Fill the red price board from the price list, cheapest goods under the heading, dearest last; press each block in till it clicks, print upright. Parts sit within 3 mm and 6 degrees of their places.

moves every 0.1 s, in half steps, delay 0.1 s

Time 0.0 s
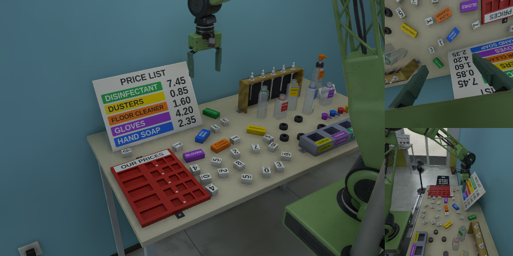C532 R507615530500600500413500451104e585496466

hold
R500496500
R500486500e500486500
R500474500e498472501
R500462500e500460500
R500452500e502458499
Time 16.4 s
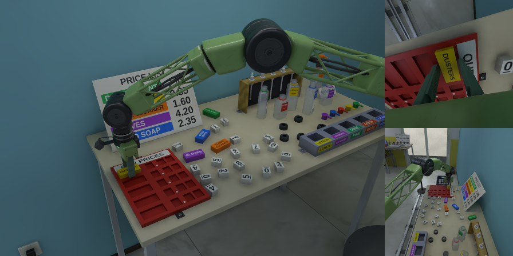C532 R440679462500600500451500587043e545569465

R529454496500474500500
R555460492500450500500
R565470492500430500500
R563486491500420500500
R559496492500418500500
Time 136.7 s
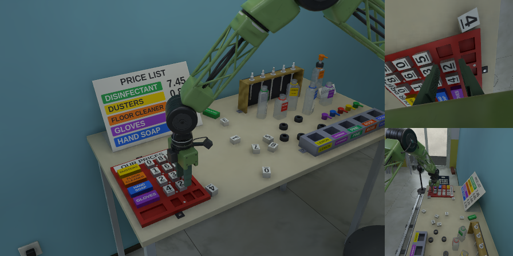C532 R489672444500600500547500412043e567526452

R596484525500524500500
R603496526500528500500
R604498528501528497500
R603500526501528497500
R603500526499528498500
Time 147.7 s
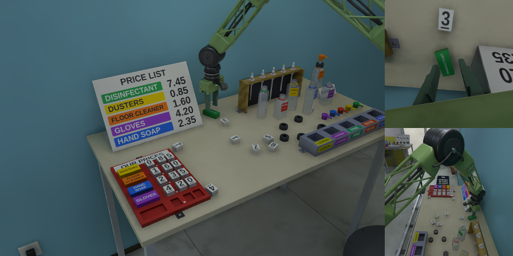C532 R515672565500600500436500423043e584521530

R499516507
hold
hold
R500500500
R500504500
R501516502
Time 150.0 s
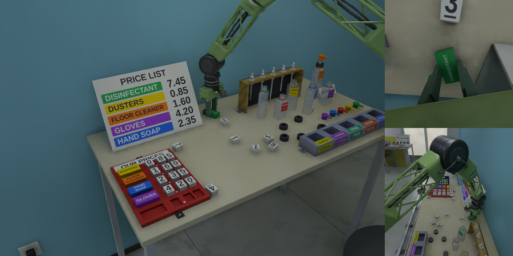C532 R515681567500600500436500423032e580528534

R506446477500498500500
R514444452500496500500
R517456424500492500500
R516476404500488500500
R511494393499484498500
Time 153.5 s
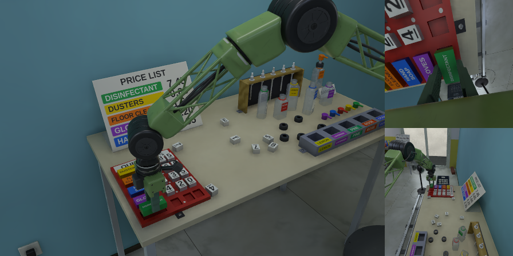C532 R465675417500600500549500413032e558545437

hold
hold
R500506500
R500514500
R500520500
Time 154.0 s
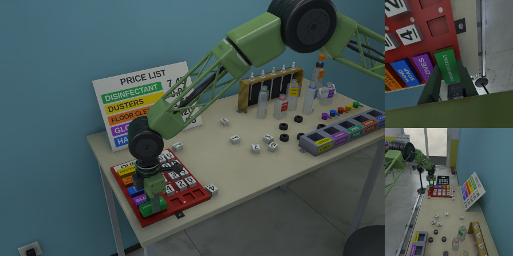C532 R465676417500600500549500413032e558546437

R500520500
R500528500
R500534500
R502540499
R502546499
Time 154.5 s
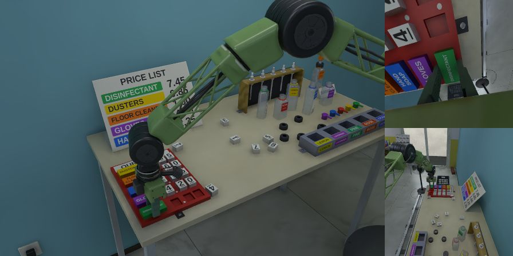C532 R465679417500600500549500413032e556549436

hold
R502542499
R502520499
R502500499
R502496499
hold
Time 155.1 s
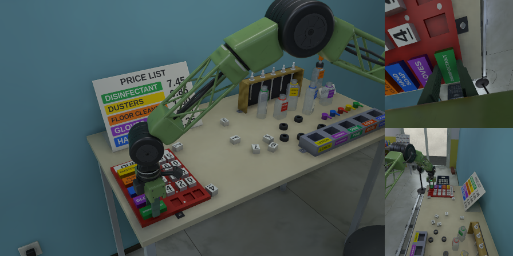C532 R465679417500600500549500413032e557548436

hold
R502496499500500500510
hold
hold
hold
hold
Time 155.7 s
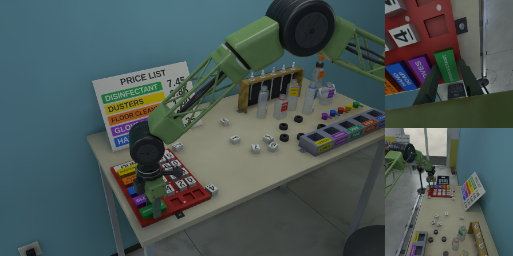C532 R465679417500600500549500413043e557548436

hold
R498484501
R502468504
R522454520
R544456538500502500500
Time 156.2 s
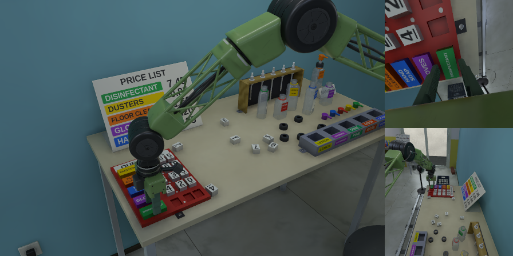C532 R466674418500600500549500413043e558545437

R563466558500508500500
R574484566500510500500
R578498570499512498500
R578498570499514498500
R579500572502514499500
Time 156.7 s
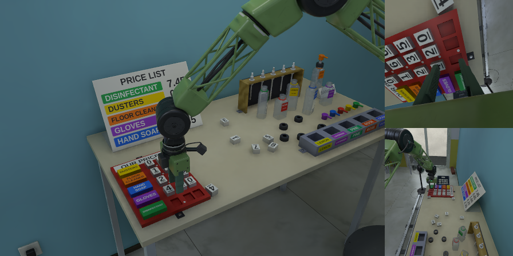C532 R484669434500600499542500409043e566528445

R578500570502514499500
R578500570501514497500
R579500572499514498500
R580500569500514500500
R578498570500514500500
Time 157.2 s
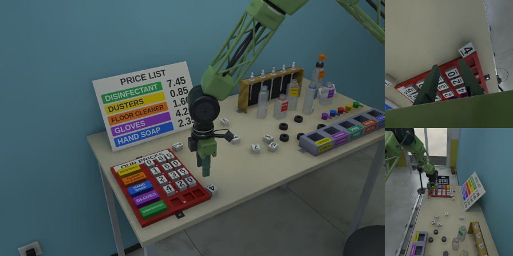C532 R505669453500600499529500404043e574515457

R578500570502514499500
R578500570501514497500
R578500570499514498500
R577500571500514500500
R579500572502514499500
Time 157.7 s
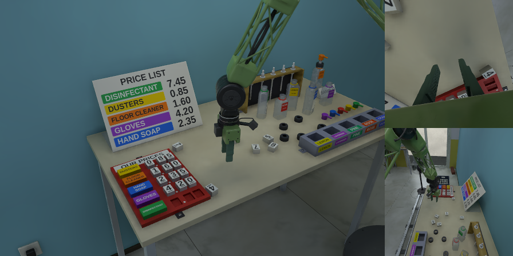C532 R526669471500600499517499401043e582506469

R578500570502514499500
R578500570499512498500
R577504568499512498500
R569510561500510500500
R558518551502506499500
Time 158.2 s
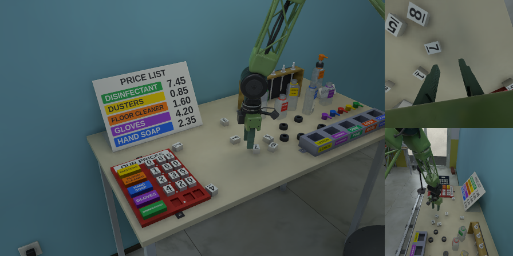C532 R547669490500600499505499400043e589499483

R538524535
R521526519
R507516505
hold
hold
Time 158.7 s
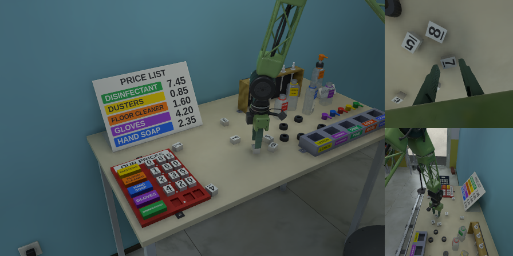C532 R554674496500600500503500400043e588501490

R498516501
R498532501
R500534500
R500524500
R500512500
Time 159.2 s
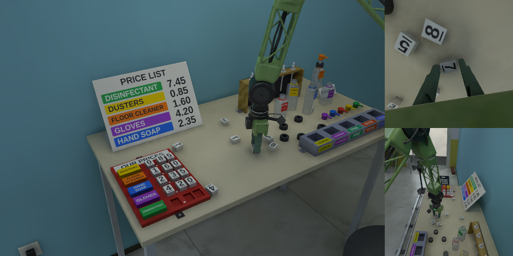C532 R554680496500600500503500400043e584505490

hold
hold
hold
R500500500500500500460
R500500500500500500460
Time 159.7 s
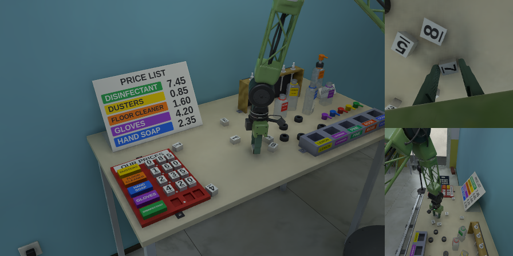C532 R554681496500600500503500400042e583506490

R500500500500500500460
hold
hold
hold
hold
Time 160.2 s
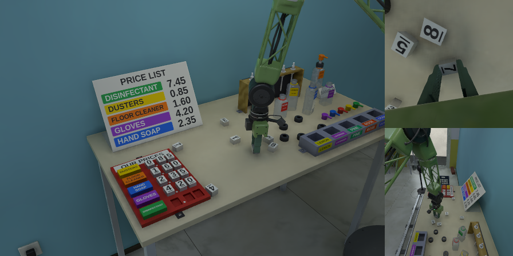C532 R554681496500600500503500400032e583506490

hold
R500484500
R498466496500502500500
R485446483500508500500
R466442468500518500500
R450458451500540500500
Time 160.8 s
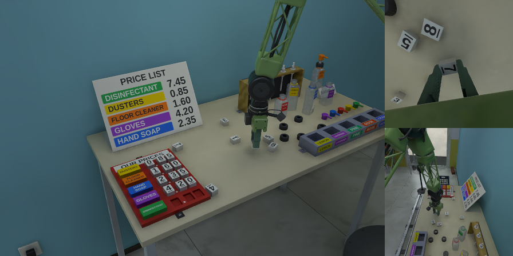C532 R551673494500600500499500400032e588501489

R440480443500558500500
R435496439500568500500
R438498440500572500500
R441498440498572501500
R441500440499572503500
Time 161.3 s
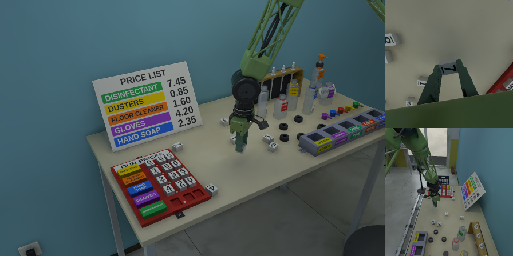C532 R536668479501600500446501416032e586501476

R440502443501574502500
R439502441500574500500
R440500443500572500500
R441500440500572500500
R440500439499574503500
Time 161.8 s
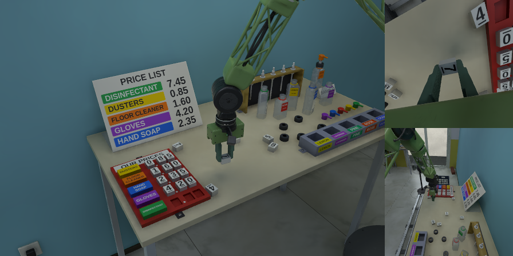C532 R520668463501600500405501468032e581506466

R438500440499576503500
R439500441500576500500
R436502441500576500500
R438500440500574500500
R440498439501574502500
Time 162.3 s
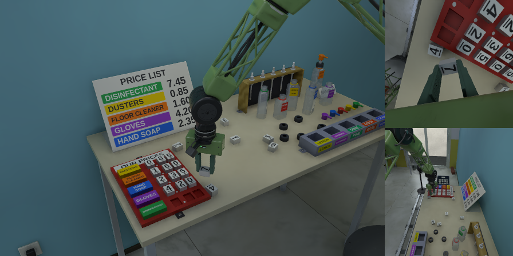C532 R503669447501600500407501536032e575514455

R438502440501576502500
R433504435498572501500
R432508436498564501500
R442518444501544502500
R459526458501522502500
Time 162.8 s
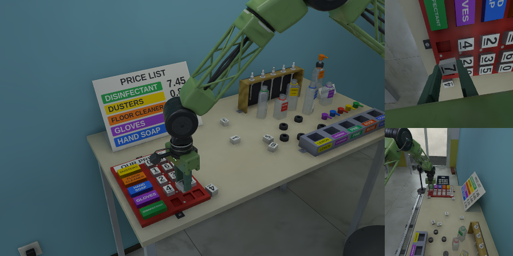C532 R486670431501600500446501584032e568525445

R478528480
R493524495498502501500
R500514500
hold
hold
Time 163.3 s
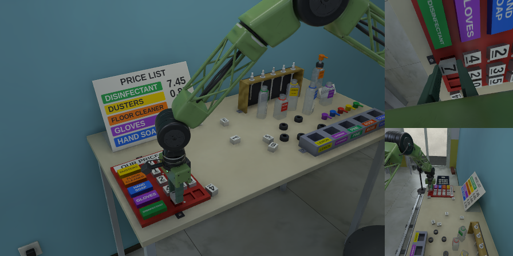C532 R482675427500600500451500587032e564532442

hold
R500508500
R499514498
R499518498
R500518500
R500522500
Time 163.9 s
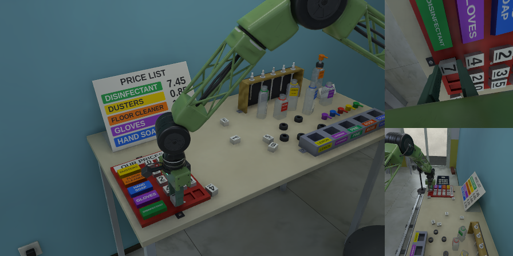C532 R482678427500600500451500587032e563534441

R500526500
R500526500
R500532500
hold
R500528500
R500514500
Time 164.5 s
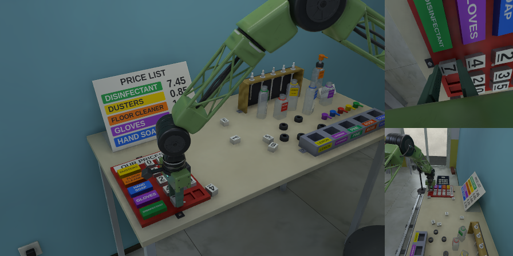C532 R482679427500600499451500587032e562535441

R500500500
R502498499
hold
hold
R500498500502500499510
hold
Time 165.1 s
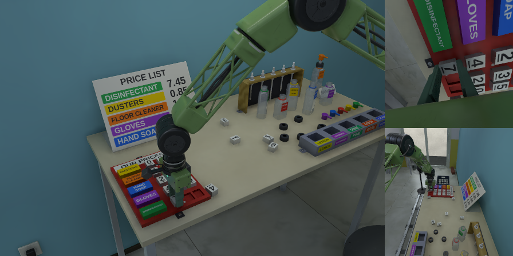C532 R482679427500600500451500587032e563535441

hold
hold
hold
hold
R500482500
R506464504
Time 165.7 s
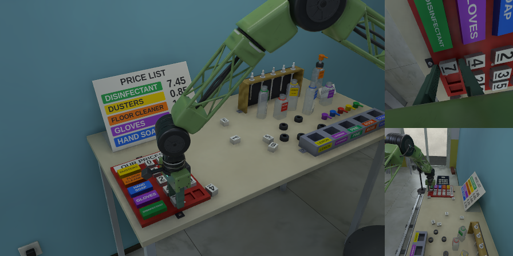C532 R482679427500600500451500587043e563535441

R531452516500494500500
R560456530500490500500
R582470541500486500500
R593488547500484500500
R591508546499484498500
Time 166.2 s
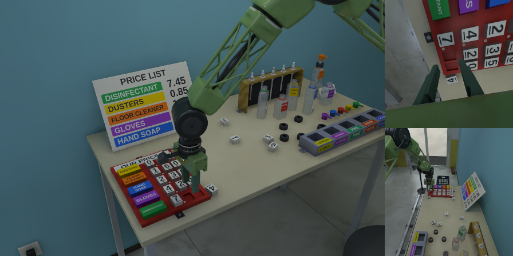C532 R495669433500600500444500583043e571522445

R579518541499488498500
R551526526499492498500
R526526511
R509518504
hold
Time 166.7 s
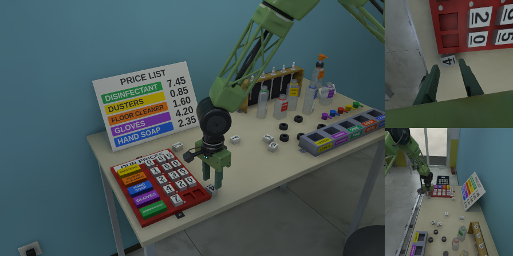C532 R510674440500600499438501578043e575515450

hold
hold
R500516500
R500532500
R500534500
R500524500
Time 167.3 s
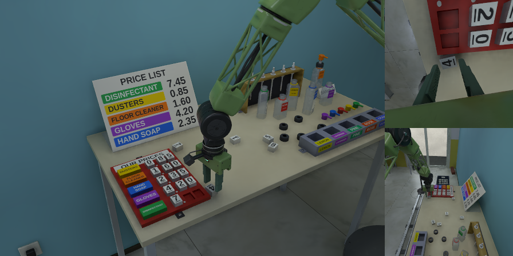C532 R510678441500600499438501578043e573518449

R500512500
hold
hold
hold
hold
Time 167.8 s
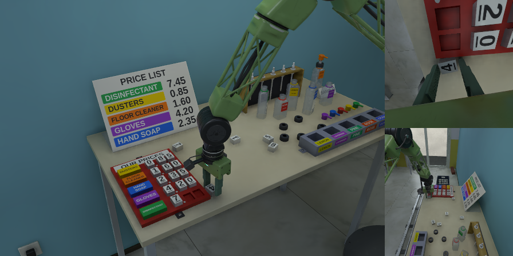C532 R510681441500600499438501578043e571520449

R500500500500500500460
R500500500500500500460
R500500500500500500461
hold
hold
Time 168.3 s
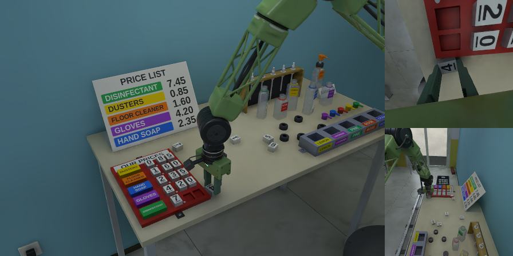C532 R510681441500600499438501578033e571520449

hold
hold
hold
R500484500
R500468500500496500500
R496454497501476502500
